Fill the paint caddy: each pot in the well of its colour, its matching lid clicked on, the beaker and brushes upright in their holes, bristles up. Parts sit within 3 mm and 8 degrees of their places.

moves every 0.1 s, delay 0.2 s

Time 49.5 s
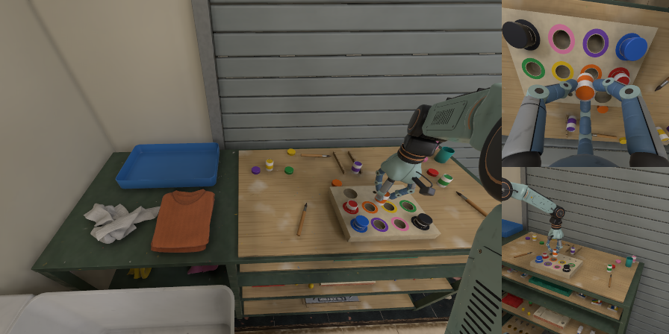C543 R599627350501600500407501538027t500478646i519510646m482511646e565529278

hold
hold
R500500500
hold
R500502499500500499500
R501502498500500498500
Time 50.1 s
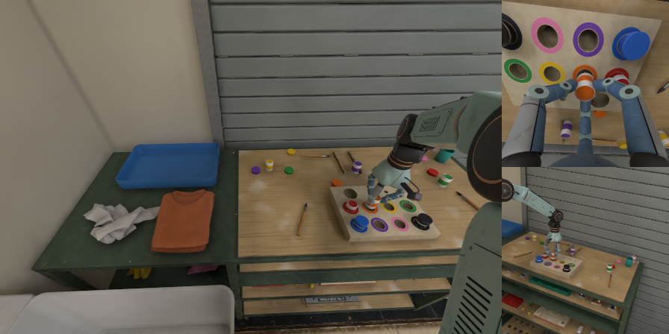C543 R597632351500600500408500538027t500478646i519510646m482511646e565530280

R500502498
R500502499
R500504500
R501506500
R500509500
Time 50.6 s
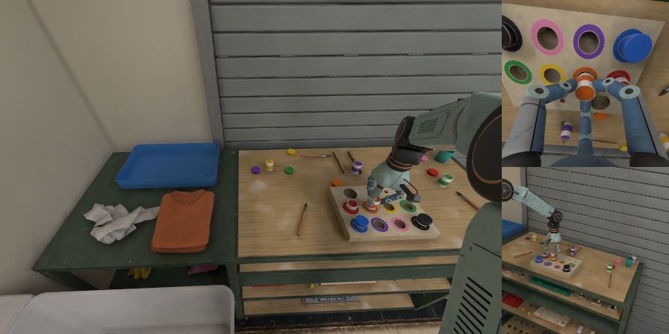C543 R597634350502600500408502538027t500478646i519510646m482511646e565530280

R500512500t500506497i492497497m507495497
R500511500t500502499i497499499m502498499
R500509500t500499500i501500500m499501500
R500505500t500497500i503501500m498502500
Rt500495500i505502500m496503500
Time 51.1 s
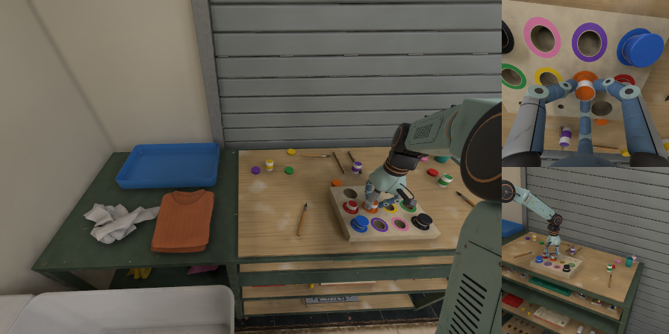C543 R597639350502600500408502538028t500478646i519511646m481510646e565532282

Rt500493500i506504500m494504500
Rt500495500m495503500
Rt500498500i503502500
R500498500
R500491500
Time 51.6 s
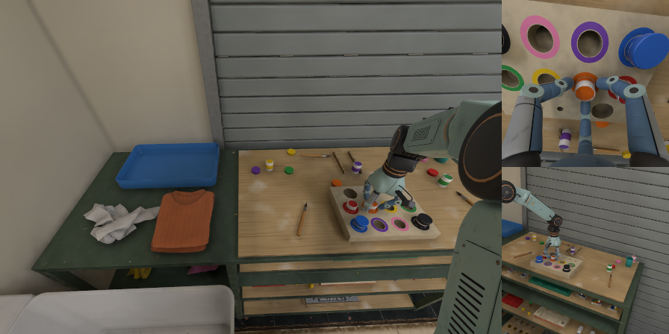C543 R597640350502600500408502538042t500470646i525514646m476514647e565532282

R499483501t500497500i503502500m497502500
R496474508
R491469518499501500500
R484481531499502501500
R479498542500503501500
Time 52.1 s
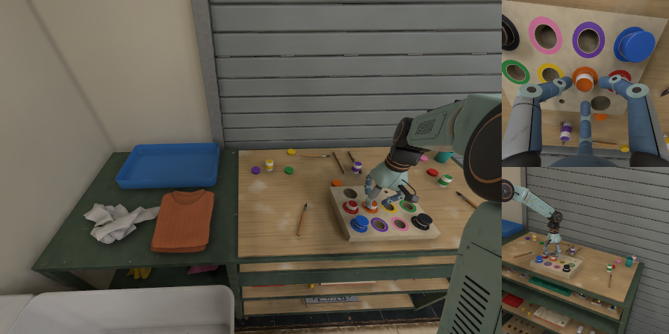C543 R597633352502600500408502538048t500468646i528516646m473516647e564530280

R477509547500503501500
R476514548501503501500
R478522541501503500500
R482529533501502500500
R490528520501501501500
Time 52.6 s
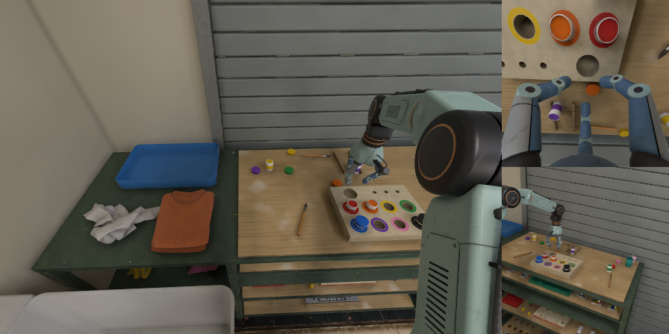C543 R586631373501600499410501543050t500467646i529517646m472517647e563542293

R497522508
R499511501
hold
R500500500
hold
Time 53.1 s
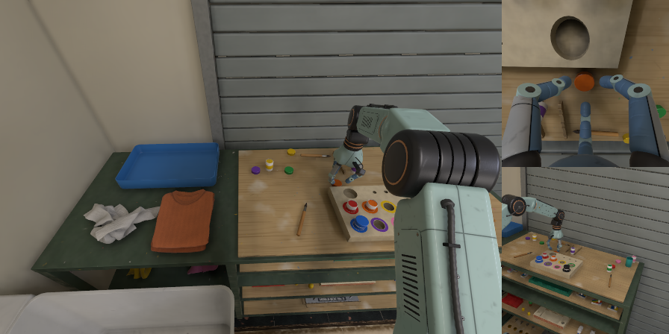C543 R581643383500600500411500545050t500467646i529517646m472517647e562553302

R501502500
R501507501500501500500
R502512501t500504500i496498500m504497500
R502515501
R501515500t500504500i496498500m504497500
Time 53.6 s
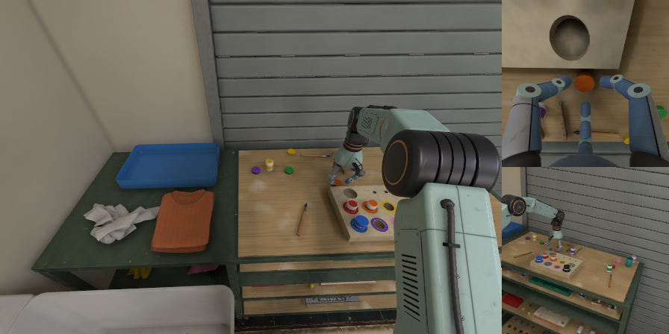C543 R581644383500600500411500545050t500467646i529517646m472517647e563554302

R500509500t500504500i496497500m504497500
Rt500504500i496497500m504498500
Rt500502499i498498499m503498499
Rt500505498i493496497m508495497
Rt500508497i490494495m511494495
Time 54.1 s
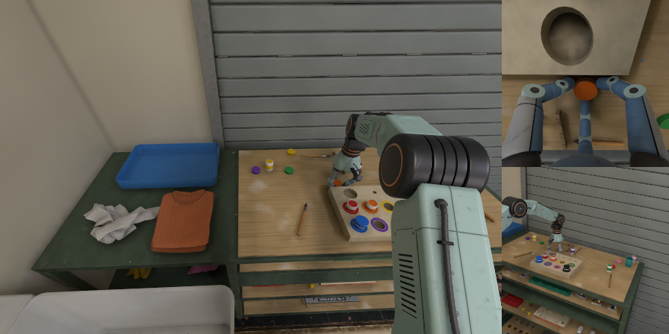C543 R581650383500600500411500546039t500473646i524514646m476514647e563556304

Rt500506498i492496497m508496497
R500499500t500508498i491495497m509495497
R500493500t500513495i485491493m515492493
R500484499t500514494i483489491m518490491
R503472493t500513495i484490492m516491492
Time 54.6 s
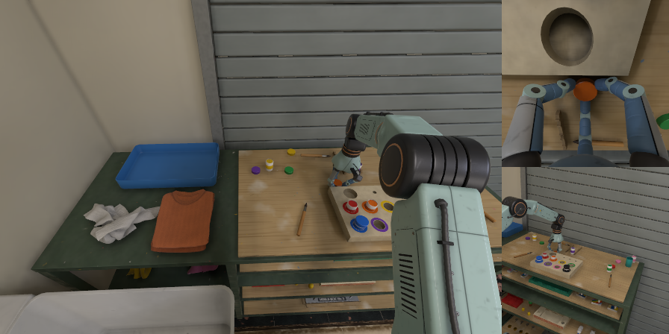C543 R581650383500600500411500546033t500475646i521513645m479512646e563556304

R508464485t500512495i485490493m515492493
R514469472t500511496i486491494m514492494
R520480461500501500500i487491494m513493494
R522488455t500510496
R523492454499501500500t500512495i485490493m514492493
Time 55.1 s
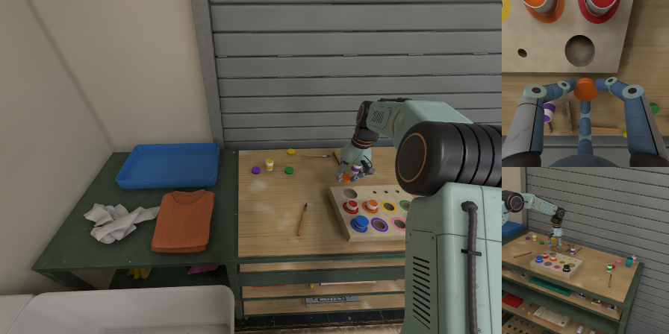C543 R585636376500600501411500546032t500476646i521513645m480511646e563545296

R521495457t500513495i484490492m516491492
R518499464t500514494i482489491m517490491
R512505477t500512495i486490493m514492493
R505510489t500510496i488492495m512493495
R502508497t500509497i489492496m511494496
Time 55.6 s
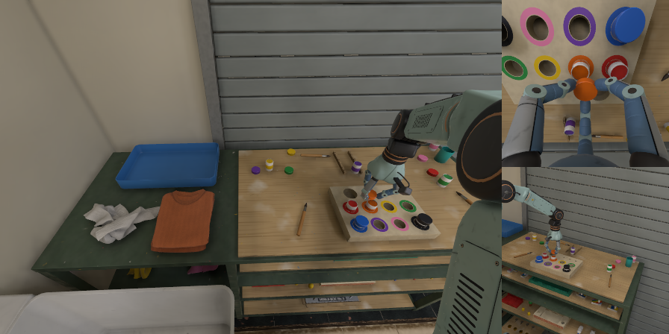C543 R596632353500600501412500547032t500476646i521512645m480511645e565531281

Ri489492495
hold
Rt500508497i490493496m510495496
Ri491494496m508495496
R499501500t500507497i492494496
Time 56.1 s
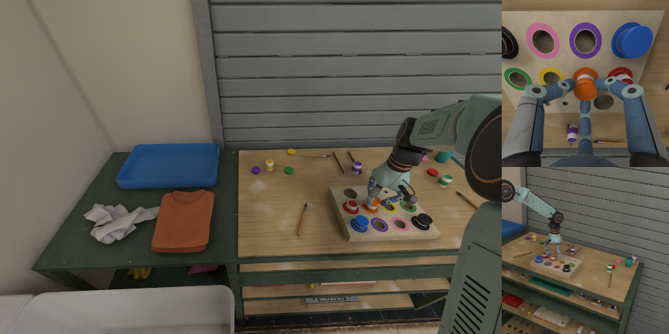C543 R598635350500600500412500547032t500475646i522512646m480511646e565531281

R499502500500501499500i492495497m507496497
R499504500
R500506500t500509496i489493495m510494495
R501509500t500517493i479487489m519489490
R500511500t500525488i470482480m529483481
R500514500t500524488i471482481m528484482
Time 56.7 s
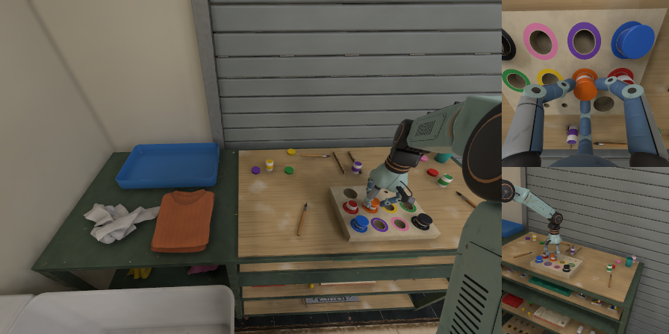C543 R597636350501600500412501548032t500475646i522512646m480511646e565531281

R500518500t500527486i468481478m530483479
R500517500t500530483i464480474m534481474
R500513500t500535478i460477466m539478467
R500504499t500536477i458476465m539478466
R499496499t500534479i460477467m538478468
